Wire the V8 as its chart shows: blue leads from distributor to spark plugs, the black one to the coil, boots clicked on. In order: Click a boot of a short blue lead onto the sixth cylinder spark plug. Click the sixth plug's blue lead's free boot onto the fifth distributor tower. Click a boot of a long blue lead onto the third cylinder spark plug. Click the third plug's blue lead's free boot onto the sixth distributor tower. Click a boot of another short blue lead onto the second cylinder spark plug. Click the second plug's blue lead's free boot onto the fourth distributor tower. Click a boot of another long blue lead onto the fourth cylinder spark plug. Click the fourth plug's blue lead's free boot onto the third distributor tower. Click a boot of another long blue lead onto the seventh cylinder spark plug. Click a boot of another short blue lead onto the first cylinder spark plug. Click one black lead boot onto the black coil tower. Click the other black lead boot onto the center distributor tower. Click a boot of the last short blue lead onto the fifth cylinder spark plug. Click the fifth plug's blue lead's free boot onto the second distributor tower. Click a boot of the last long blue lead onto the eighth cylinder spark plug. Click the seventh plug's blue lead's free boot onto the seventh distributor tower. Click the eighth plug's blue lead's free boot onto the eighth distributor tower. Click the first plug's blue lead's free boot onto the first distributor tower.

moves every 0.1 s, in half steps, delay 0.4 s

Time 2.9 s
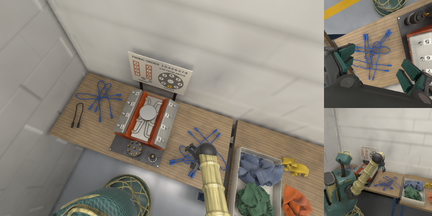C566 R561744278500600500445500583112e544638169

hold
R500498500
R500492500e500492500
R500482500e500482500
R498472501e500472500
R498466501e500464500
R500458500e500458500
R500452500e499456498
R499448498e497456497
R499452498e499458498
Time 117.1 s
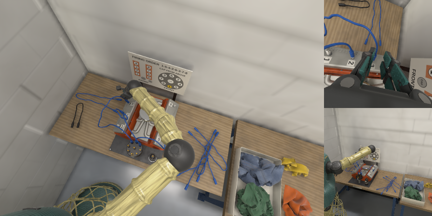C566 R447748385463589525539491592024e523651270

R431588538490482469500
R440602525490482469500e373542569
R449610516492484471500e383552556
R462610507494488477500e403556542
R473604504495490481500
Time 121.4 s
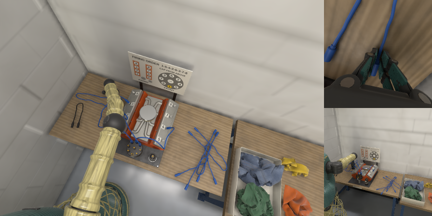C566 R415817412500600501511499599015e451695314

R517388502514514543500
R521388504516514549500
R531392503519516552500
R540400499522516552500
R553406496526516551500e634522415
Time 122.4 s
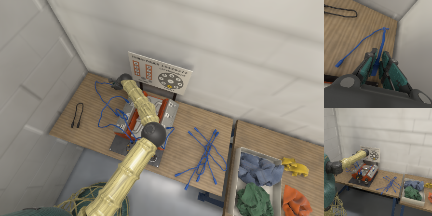C566 R425767412447579531536488593015e503677293

R543536499511510517500
R524544501e508566478
R507530499
R500512497
hold
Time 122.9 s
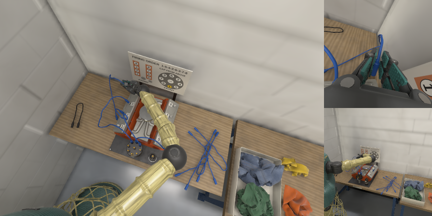C566 R444759410434551555555483582015e525692272

hold
R496498501
hold
hold
R499498498501500502500
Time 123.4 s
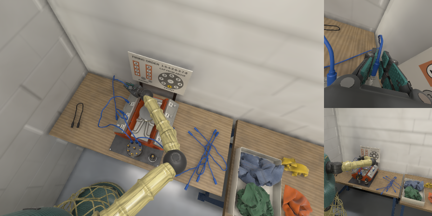C566 R448765410434548558557482580015e526701268

R500500497
R502500499
hold
hold
hold
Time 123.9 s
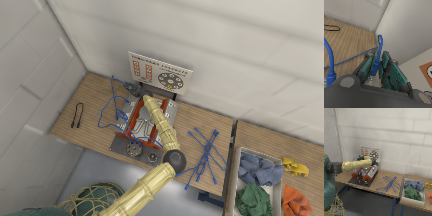C566 R448765410434548558557483580015e525701269

hold
R502502499498500501500
R504506499500500503500
R504508499
R504510499
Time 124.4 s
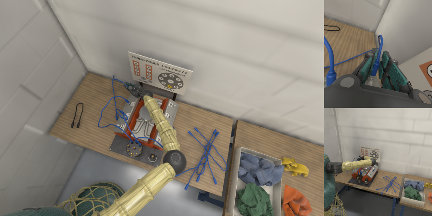C566 R448765410434548558557483580015e526702268

R506508501500502503500
R504508499
R503508497501500502500
R503508497
R503508497
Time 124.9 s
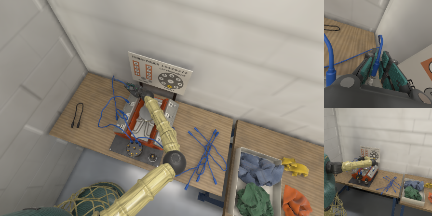C566 R449767410433547558558484580015e525704268

R503508497
R504508499
R506510498
R505510496
R505510496
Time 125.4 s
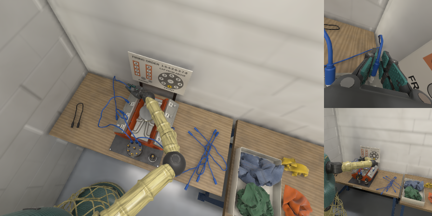C566 R451770410433546558558484580015e525706267

R507514497e499512498
R509516495e501512494
R507514497e501512494
R509516495e501510494
R509516495e500510497
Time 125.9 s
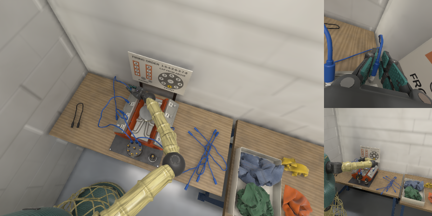C566 R451771409432545558558484580015e525708267

hold
hold
R507512497
hold
R505506496
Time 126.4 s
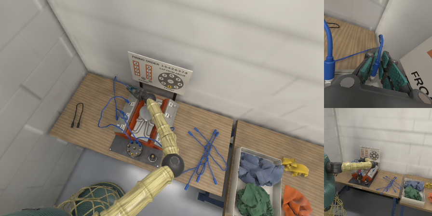C566 R452773409432545558558484580015e525712265

R502500499
R497494500
hold
hold
R499498498
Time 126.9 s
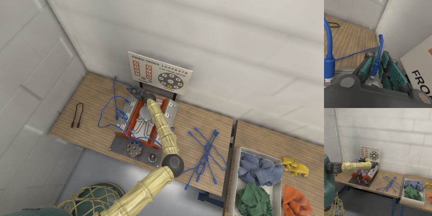C566 R453774409432545558558484580015e525712265

hold
hold
hold
R499498498500500500510
R499498498500500500508
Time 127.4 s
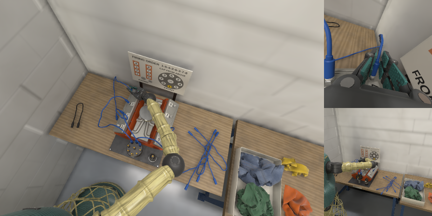C566 R453774409433546558558484580015e525711266

hold
hold
R500494497
R511474486
R521452475
R524438473503498497500
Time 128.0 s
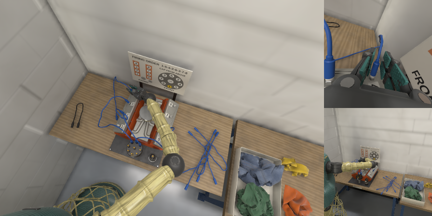C566 R453774409433546558558484580024e525711266

R516434479502496496500
R507440492499498498500
R498452501497500503500
R497474503
R497490500
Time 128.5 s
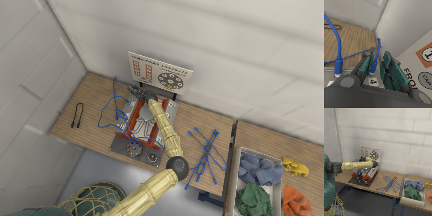C566 R457763404433546558557482580024e532703260

hold
hold
B499500498
R497498500500502500500 B494500487
B485500471
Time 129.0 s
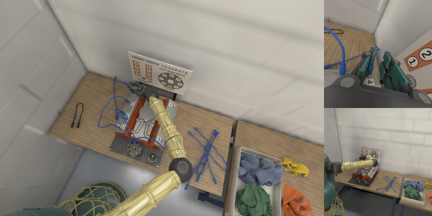C566 R457755404433546557557484580024e532700260

R508492491 B477501459
R507490487 B473501455
B474501457
B479500466
R489504509 B487500482
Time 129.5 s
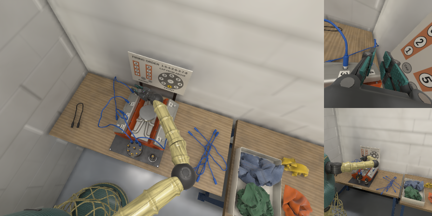C566 R470756397437547561563485576024e537699247

R485502510
R485502510
hold
hold
hold
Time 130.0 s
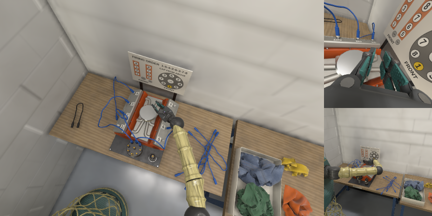C566 R503755366446546571573484566024e546699210

hold
hold
hold
hold
hold
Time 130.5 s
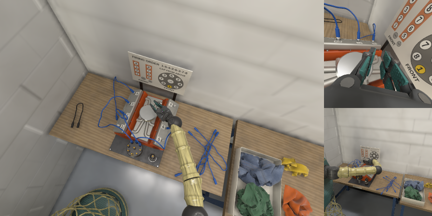C566 R500754367446547570573484566024e546699210

R490474500496500498500
R488452502493502498500
R481436502489500496500
R473436501485498494500
R455434508478498495500
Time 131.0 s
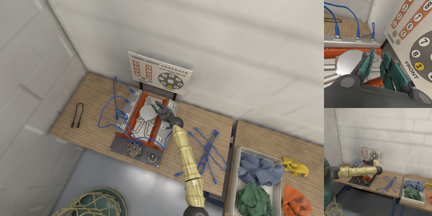C566 R502755366446546570573484566024e546699210

R432438514472498494500
R408442520467498491500
R392454523463498486500
R381470527462502485500
R379488531466506484500
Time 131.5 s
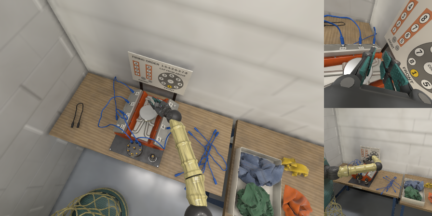C566 R493738368448558562572492569024e544681217

R381508534471508483500
R382520536474512480500
R382532536477514478500
R382540536480516475500
R385548536483518475500
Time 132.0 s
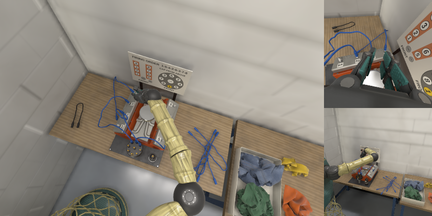C566 R467730374455579543573504568024e531664237

R390554535484520474500
R396564533487522474500
R397572529487522474500
R402578525489522473500
R407584521489522473500e340536560
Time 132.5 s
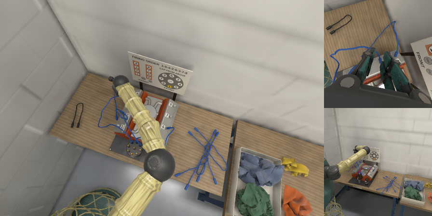C566 R434741386480594527584502555024e494652269

R415596509489522473500e346552548
R428604494490522475500e368568534
R461612467491522479500
R497610446491518486500
R529596431495512494500
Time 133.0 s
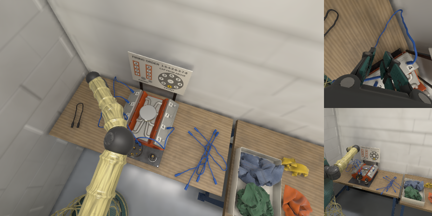C566 R408761393508598516592486537024e453661287

R543576429497506500500
R548560435498504504500
R544554446498502507500
R532552469
R520548489
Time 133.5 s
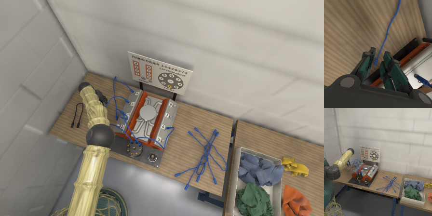C566 R403787383523597506594476524024e445671290

R507532499
hold
hold
R500498497
hold
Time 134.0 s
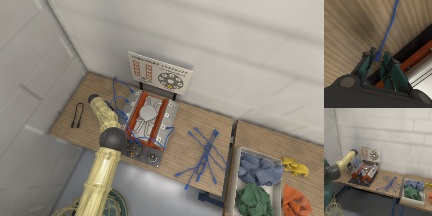C566 R413802372520598505595479523024e456675288

hold
hold
hold
R507518502500500500504
R515536506
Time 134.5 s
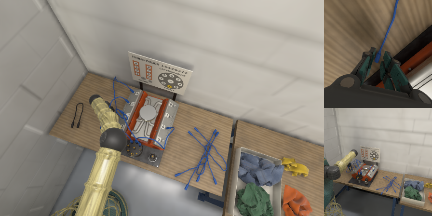C566 R413803372520598505595479523024e456676288

R521550506
R520550509
R515548503
R510536502
R504526502
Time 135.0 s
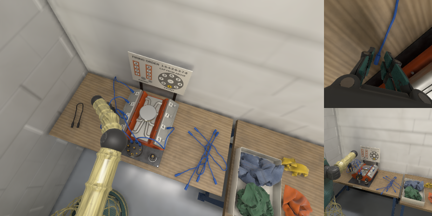C566 R416810373520598505595479523028e456681288

R501514502
R503508500
R502506499
R500504500
hold
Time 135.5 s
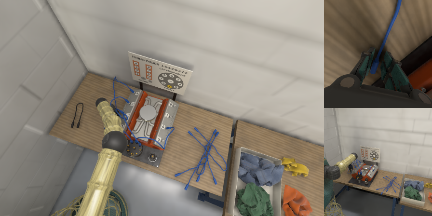C566 R418819374520598505595479523028e455689288

hold
R500502500500500500473
hold
hold
hold
hold
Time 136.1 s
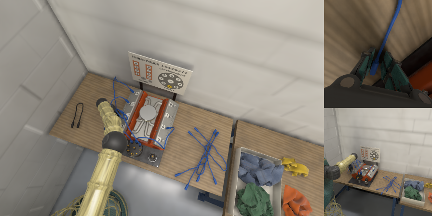C566 R419820374520598505595479523027e454690288

hold
R497500500500500500510
R497500500500500500508
hold
R500500500
R500504500
R503510500
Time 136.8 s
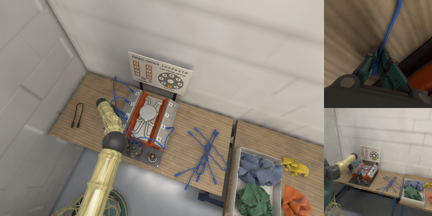C566 R419820374520598504595479523019e454690288

R503512500
hold
hold
R503512500502500499477
hold
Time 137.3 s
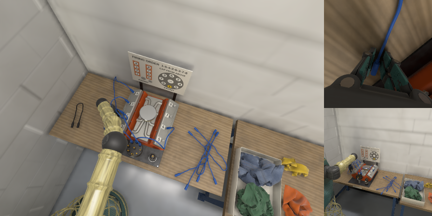C566 R419820374520598504595480523023e454691288

hold
hold
hold
hold
R499484498e500478503
R490458500e500456503
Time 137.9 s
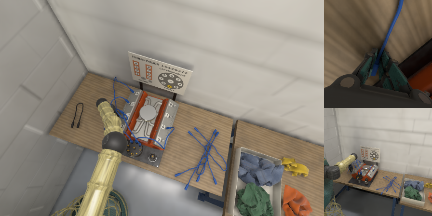C566 R418820374520598504595480523016e454691288

R471436505499500496500
R452432511498500491500
R430432518500500487500
R416428524500498484500
R409422517502496483500
R408414507506494485500
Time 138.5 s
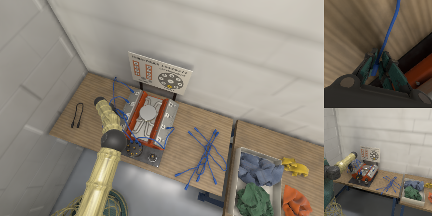C566 R415811374522597505595477523016e451682289

R419408486509488492500
R438406465514484501500
R467412447518482509500
R490420431518480516500
R508428421518480522500e585376459
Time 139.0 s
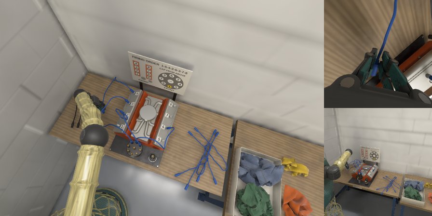C566 R394792378534594507590465526016e434673291

R520432414517480525500e595386452
R531434408519482526500e608400443
R539434405517486527500
R544434405515490529500
R550434409515492529500
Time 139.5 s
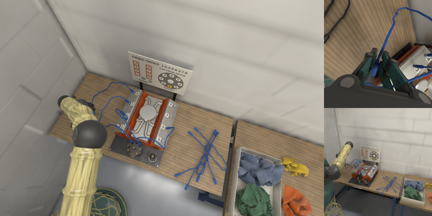C566 R386770364523593529588468535016e444641284

R549436414513496528500
R548438423510500525500
R544438436508502522500
R537442450507504518500
R524444466506504513500
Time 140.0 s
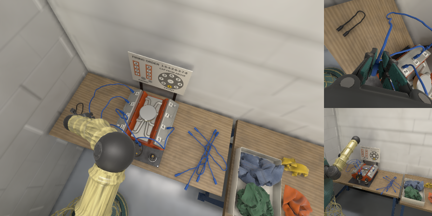C566 R397750337494588548590484541016e482618262

R513452482503502507500
R505470493501500504500
hold
hold
hold
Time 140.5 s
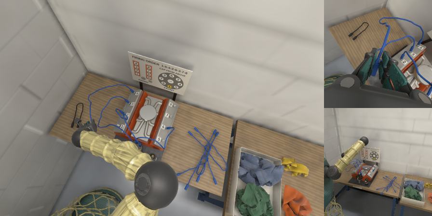C566 R407733323481582554592496538016e504614244

hold
hold
hold
B500500499
B501500491
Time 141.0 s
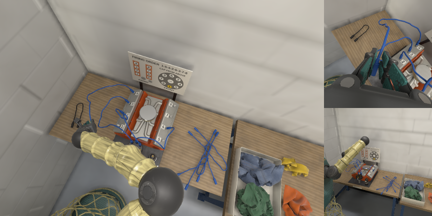C566 R407731322480582554592497538016e504614243

B503500477
R503498497 B505500462
B507500448
R504500499 B508500438
B508499434
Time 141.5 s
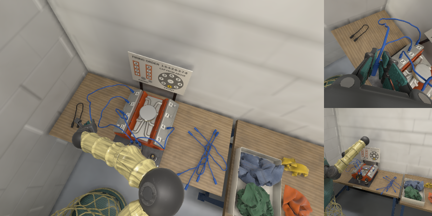C566 R409731322481582555593497537016e505614242

B508499433
R499498498 B508499436
B507500444
B505500457
R496500501 B503500471
